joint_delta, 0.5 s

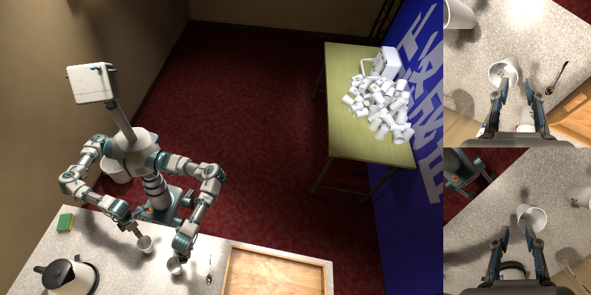R joints 117 -12 -87 70 107 -87 113, 430 213 294, 8 14 -99, 48 86 16, 32. L joints -15 124 18 89 128 -80 38, 477 465 291, 7 -13 -99, -50 86 -15, 32. Torso joints 272. Base. Camera 712 746 1534, -57 -19 -80, -30 95 -1

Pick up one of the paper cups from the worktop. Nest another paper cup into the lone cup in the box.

R467493476513469531511494 L469488496519486544506494 B500500500
